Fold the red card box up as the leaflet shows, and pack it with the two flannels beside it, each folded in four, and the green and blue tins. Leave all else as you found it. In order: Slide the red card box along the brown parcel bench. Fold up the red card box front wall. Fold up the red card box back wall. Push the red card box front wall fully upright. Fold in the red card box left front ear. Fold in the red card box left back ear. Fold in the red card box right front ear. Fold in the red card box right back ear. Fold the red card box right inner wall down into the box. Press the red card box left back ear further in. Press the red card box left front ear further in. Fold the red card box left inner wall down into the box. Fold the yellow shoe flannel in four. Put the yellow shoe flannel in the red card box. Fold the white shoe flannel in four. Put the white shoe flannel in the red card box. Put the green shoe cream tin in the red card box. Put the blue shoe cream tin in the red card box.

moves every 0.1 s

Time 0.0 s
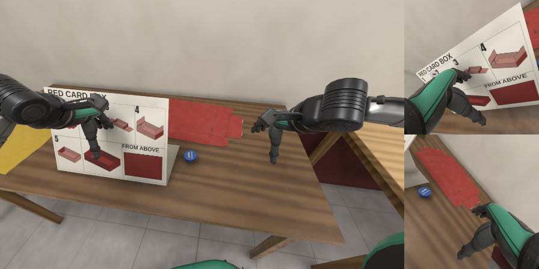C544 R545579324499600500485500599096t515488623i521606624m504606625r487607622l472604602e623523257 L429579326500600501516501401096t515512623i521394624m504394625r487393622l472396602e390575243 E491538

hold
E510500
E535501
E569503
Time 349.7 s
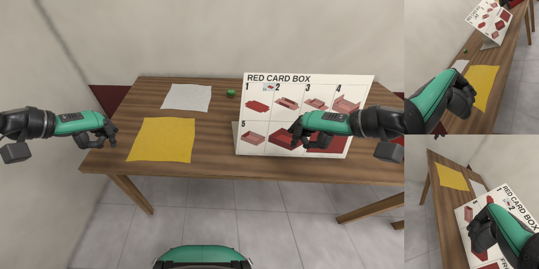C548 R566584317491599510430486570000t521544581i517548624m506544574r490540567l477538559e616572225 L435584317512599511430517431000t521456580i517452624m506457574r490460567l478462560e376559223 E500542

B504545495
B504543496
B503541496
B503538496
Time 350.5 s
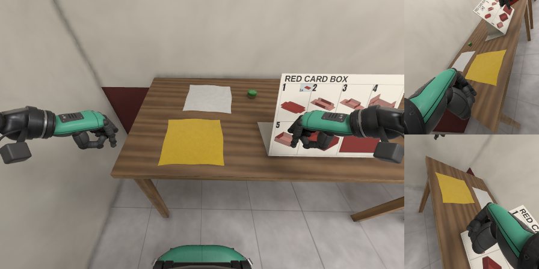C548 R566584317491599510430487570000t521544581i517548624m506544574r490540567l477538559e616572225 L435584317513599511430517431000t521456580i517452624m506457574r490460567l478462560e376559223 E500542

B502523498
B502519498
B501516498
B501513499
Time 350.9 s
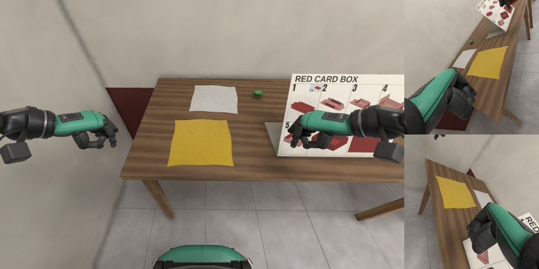C548 R566584317491599510430487570000t521544581i517548624m506544574r490540567l477538559e616572225 L435584317513599511430517431000t521456580i517452624m506457574r490460567l478462560e375559223 E500542

B501510499
B500507499
hold
hold
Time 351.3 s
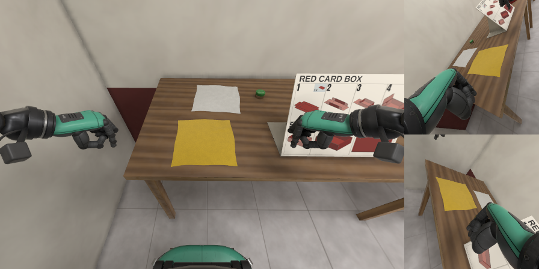C548 R566584317491599510430487570000t521544581i517548624m506544574r490540567l477538559e616572225 L435584317513599511430517431000t521456580i517452624m506457574r490460567l478462560e376559223 E500542

hold
hold
hold
hold
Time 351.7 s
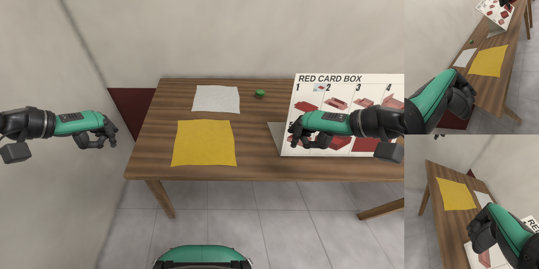C548 R566584317491599510430486570000t521544581i517548624m506544574r490540567l477538559e616572225 L435584317512599511430516431000t521456580i517452624m506457574r490460567l478462560e375559223 E500542

hold
hold
Li500502500
Lt500499503i500498501m500500501
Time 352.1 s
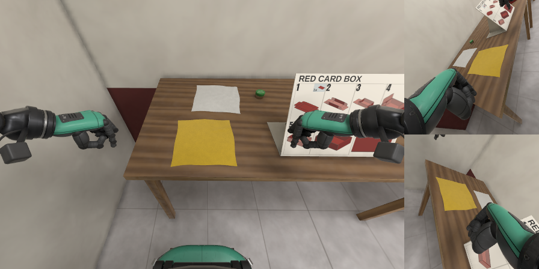C548 R566584317491599510430486570000t521544581i517548624m506544574r490540567l477538559e616572225 L435584317512599511430516431000t521456580i517452624m506457574r490460567l478462560e375559223 E500542

Lt499502520i499482504m500498513r500501506l500500501
Lt496521539i500461504m498485535r499497527l501503516
Lt495545538i502453500m498455546r497468551l498487540
Lt496548522i505461496m498447534r497440546l494453544
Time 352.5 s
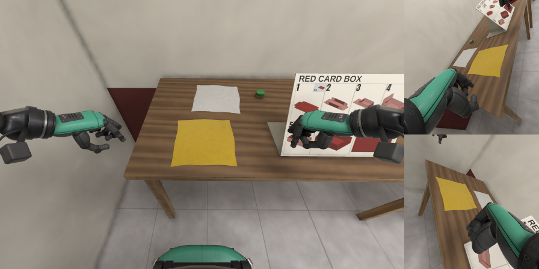C548 R566584317491599510430486570000t521544581i517548624m506544574r490540567l477538559e616572225 L435584317512599511430516431033t517476619i517415629m504440612r489455599l478464581e376559223 E500542

Lt498533505m500455514r499444523l493435523
Lt499517498m500477502r500464503l496454503
Lm500490499r500485498l500478493
Lr500493499l501492496
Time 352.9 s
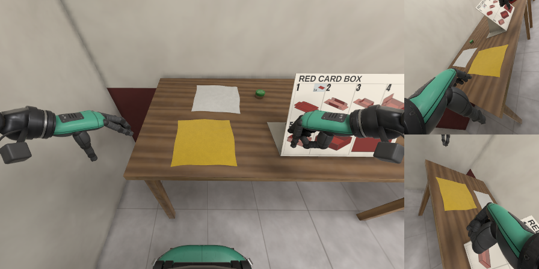C548 R566584317491599510430486570000t521544581i517548624m506544574r490540567l477538559e616572225 L435584317512599511430516431096t515511623i521396625m504395626r487396622l472400605e376559223 E500542

Rt500500502i499504501m500500501 Ll500495497
Rt499497520i499520504m500501514r500499506l501500502
Rt496479539i498536504m499511534r499503528l501498517
Rt495455539i503550500m498541546r498532551l499513541
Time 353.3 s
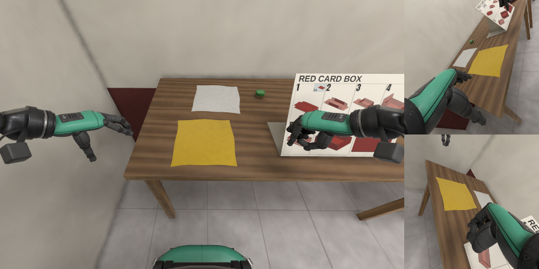C548 R566584317491599510430486570000t520540603i516565628m505545591r490538577l478537565e616572225 L435584317512599511430516431096t515512623i521396625m504394625r487393622l472398603e376559223 E500542

Rt496452522i504536498m499554534r498560546l493546544
Rt498467504i502523495m500543514r499556523l494562524
Rt499483497i502510497m500523501r500535502l496550500
Rm500512500r500515498l500521494
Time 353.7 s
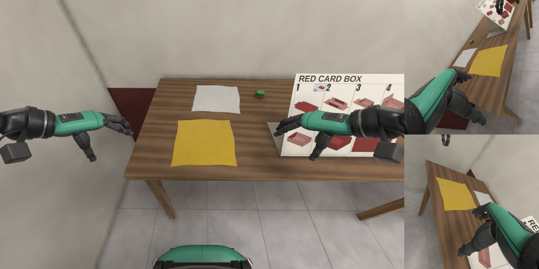C548 R566584317491599510430486570092t516493625i519603625m504597625r488597623l472590609e616572225 L435584317512599511430516431096t515512623i521396625m504394625r487393622l472398603e376559223 E500542

Rl500508496
R497501500500501500500t500509501i501491501m500492500r500495500l500495503 L503500501t500491501i500505500m500506500r500505500l500505503
R492502502500502500500t500516502i501485502m500489500r500489500l500489504 L509502503500498500500t500485501i500510500m500511500r500511500l500509505
R487504503500503500500t500516501i500486501m500489500r500489500l500491504 L515503504499497501500t500485501i500510500m500513500r500511500l500511505
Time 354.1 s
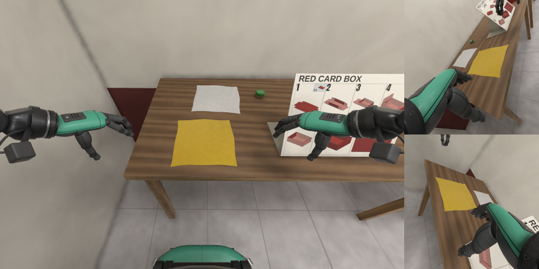C548 R564585317491599510431487571085t515497624i521596626m504597625r488599622l472594607e616572225 L436585318512599511431516430088t515503624i521402627m504400625r488399622l472403606e375557224 E500542

R484506504499504499500t500512500i500489500m500489500r500489500l500493502 L518504505499496501500t500488500i500507499m500513500r500511500l500510503
R483507504499505499500t500511500i500490500m500488500r500489500l500491501 L519505506499496501500t500487500i500508499m500512500r500511500l500510501
R483507504500505500500t500513500i500490500m500488500r500489500l500487500 L521506506499496501500t500487500i500511500m500512500r500511500l500512500
R483507504500504500500t500512500i500489500m500488500r500489500l500489500 L518506506499496501500t500488500i500511500m500512500r500511500l500511500e495470521
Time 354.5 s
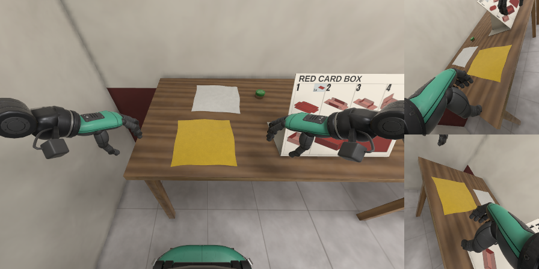C548 R558587319492599509435488575059t515511625i521583626m504585626r488587622l472583610e617571229 L444587320510599510434514426061t515489624i521413625m504414625r488412622l472416609e372545232 E500542

R484507504499504500500t500510500i500489500m500488500r500488500l500496500 L515506505500496501500t500490500i500512500m500512500r500512500l500505500e501495517
R485507503499504500500t500504499i500496499m500498499l500498500 L516507505500496500500t500501500i500508500m500507500e505522513
R485508503500505499500t500498500i500498500m500499500r500499500 L518509504499496500500t500493499m500502500r500507500l500502500
R483510505500505499500t500502500i500498500m500497500r500496500l500497500 L520510505499496501500t500501500m500501500r500502500l500502500
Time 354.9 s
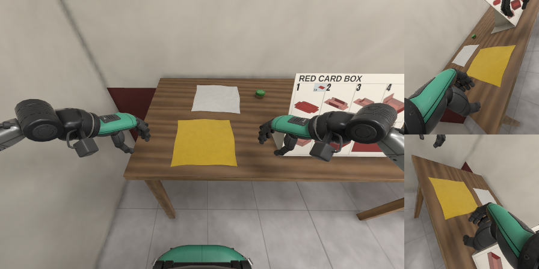C548 R550591320494599508441490580039t515521624i521573625m504575625r488574622l472576609e616572233 L451590322508599509439512421039t515480624i521426625m504427625r488426622l472424609e374551239 E500542

R481512505499506500500t501513497i500491498m500495499 L521512505499495502500t500497500i500504500m500503500r500503500l500503500
R480514506499507500500t500501500i500498500m500499500r500498500 L521513506499494502500t501488497i500509498m500505499
R480514506499506499500t500504500i500497500m500498500r500499500 L521514505499494501500t500499500i500502500m500501500
R481514505499506499500t499495502i500503501m500499501 L519515505499495501500t500494499i500503500m500502500
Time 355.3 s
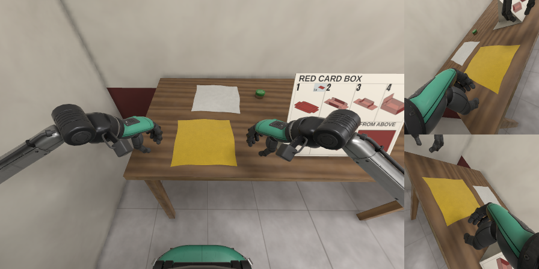C548 R543596323495600507448492585029t516526624i521568625m504572625r488572622l472573609e611578240 L459595325506600508445510417026t516472623i521432624m504430625r488429622l472427609e381566246 E500542

R482514505499506499500 L518515505499495501500t499505502i500497501m500499501
R483515506499506500500t500497500 L517515504499494501500t500504501
R484515506499506500500 L516516503498494502500
R486516505499506499500 L514516503498494502500
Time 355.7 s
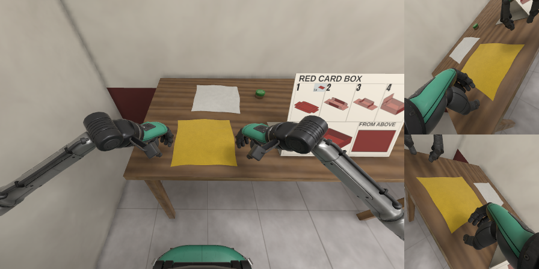C548 R535603325497600505456494589032t515523625i521570625m504570626r488571622l472573609e603584244 L467602326504600506452507412031t515476624i521430625m504430625r488429622l472427609e389576251 E500542

R487516504499506499500 L513517503499494501500
R487516505499505499500 L511518502499494501500
R488516505499505500500 L509518502498494501500
R490515504499505500500 L508517502498494500500
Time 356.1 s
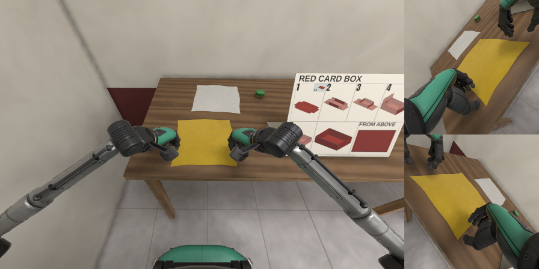C548 R529611328499600503464497593032t515523624i521570625m504570626r488571622l472573609e597589247 L472610328501600503461503408033t515477625i521430625m504429626r488429622l472427609e396582253 E500542

R492514503499504499500 L508516501499495500500
R493513503500504499500 L507515501499496501500
R494510503500503500500 L505512501499497501500
R497505501 L502505501500498500500
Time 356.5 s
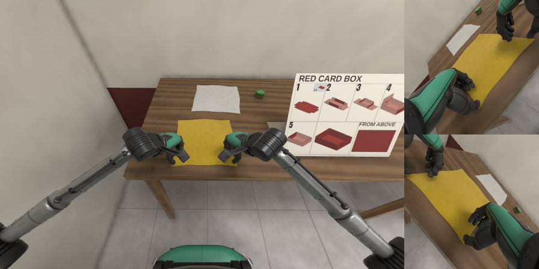C548 R526616329499600502470498595032t515523624i521570625m504570626r488571622l472573609e592592247 L475617329500600501467501405033t515477625i521430625m504429626r488429622l472427609e400585254 E500542

hold
hold
hold
R500502501 L500502500
R500504501 L500504501
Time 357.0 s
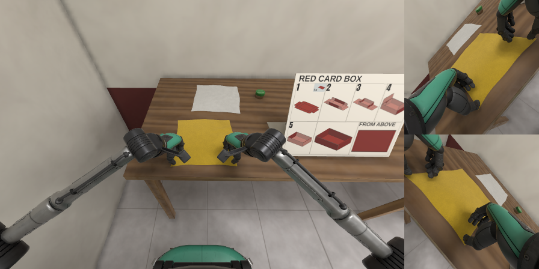C548 R526617329499600502470498595032t515523624i521570625m504570626r488571622l472573609e592592247 L475618329501600502468502405033t515477625i521430625m504429626r488429622l472427609e400586253 E500542

R500505501 L500505501
R500505501 L500506501
R500506501 L500506501
R500505501 L500505501
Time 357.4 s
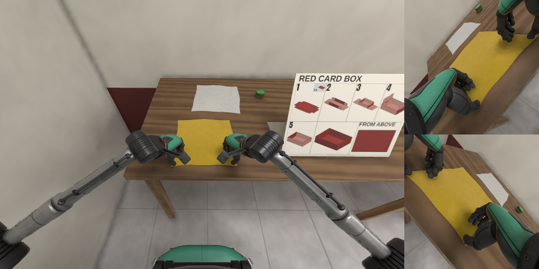C548 R526620330499600502470498595032t515523624i521570625m504570626r488571622l472573609e592592247 L475620329501600502468502405033t515477625i521430625m504429626r488429622l472427609e401586253 E500542

hold
hold
hold
R500501500
R500502500 L500502500
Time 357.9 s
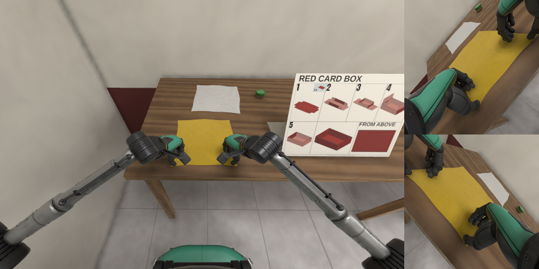C548 R526621330499600502470498595032t515523624i521570625m504570626r488571622l472573609e592592246 L475621329501600502468502405033t515477625i521430625m504429626r488429622l472427609e401586253 E500542

R500503500 L500503500
R500503500 L500504499
R500504500
L500504500
hold
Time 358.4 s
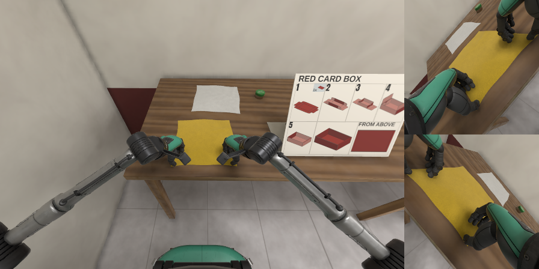C548 R526621331499600502470498595032t515523624i521570625m504570626r488571622l472573609e592592247 L475621330501600502468502405033t515477624i521430625m504429625r488429622l472427609e401586253 E500542

Rt500500501
hold
Lm501501500
R500504500 Lt501500500
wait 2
Rt500506500i500495500m500494500r500494500l500495500 Lt500496500i500505500m499505500r500506500l500505500
hold
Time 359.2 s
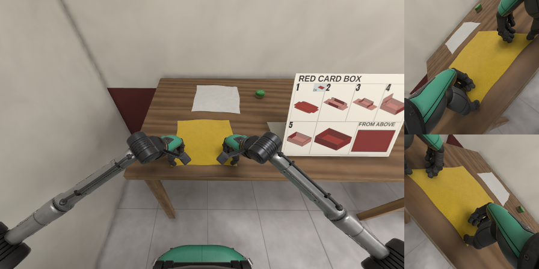C548 R526621330499600502470498595030t515524625i521569626m504569626r488569622l472572609e592592247 L475621330501600502468502405031t515477624i521431626m504431625r488430622l472428609e401586253 E500542

R500503500t500506500i500495500m500494500r500494500l500495500 Li500506500m500505500r500506500l500505500
Rt501507500i500495500m500494500r500494500l500495500 Lt501495500i500506500m500505500r500506500l500505500
Rt501507500i500495500m500494500r499494500l501494500 Li500506500m500505500r500506500l500505500
Rt501508499i500494500m500494499r500494500l501494500 Lt501495500i500506500m500505500r500506500l500505500
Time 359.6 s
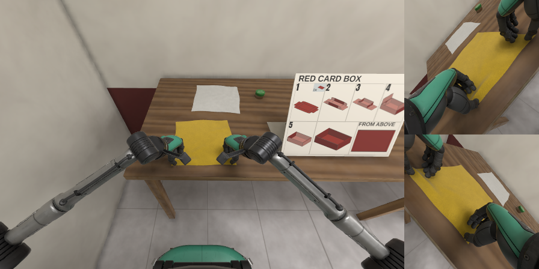C548 R526621330499600502470498595018t515528625i521562626m504560626r488561622l472565609e592592247 L475621330501600502468502405020t515473624i521438626m504438625r488439622l472435609e401586253 E500542

Rt500509499i500494500m500494499r500494499l500494500 Lt500495500i500506500m500505500r500506500l500506500
Rt500507499i500494500m500495500r500494499l500494500 Lt500495500i500506500m500505500r500506500l501506500
Rt500506500i500494500m500495500r500495500l500494500 L500503500t500494500i500507500m500505500r500506499l501506500
Rt500505500i500494500m500495500r500496500l500494500 Lt500494500i500507499m500505500r500506499l500506500
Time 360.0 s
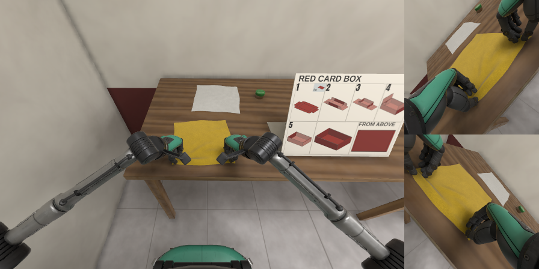C548 R526621330499600502470498595002t515536625i521554626m504553625r488553622l472556610e592592247 L475621330501600502468502405007t515467625i521446626m504445626r488447622l473443609e401586253 E500542

Rt500506500i500494499m500495500r500495500l500494500 L499504500t500494500i500508499m500506500r500506500l500505500
Rt500507499i500493498m500495500r500495500l500494500 Lt501494500m500506500l500506500
Rt501508500m500496500r500496500 Lt501493500i500504499m500506500r500503500l500505500
Lt500496499i500502499m500501499
